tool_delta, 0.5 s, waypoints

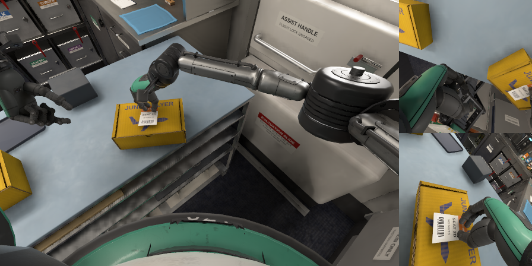R -161 467 397, 2 100 0, -90 2 43, 12, tips 15 33 125, 23 60 126, 6 60 126, -10 40 66, -22 39 60. L -332 369 294, 89 41 -17, 45 -82 36, 15, tips 15 -26 124, 15 -68 125, 7 -43 74, -10 -40 66, -21 -39 60. Base. Head 4 56. Camera 558, 0 84 54, 100 0 0

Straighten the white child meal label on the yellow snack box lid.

R499499512502500500508t500500500i502509501m501508503r500500500l501500500 L501499494500499500501t500501500i500499500m500500500r500500499l500500500 B500500500
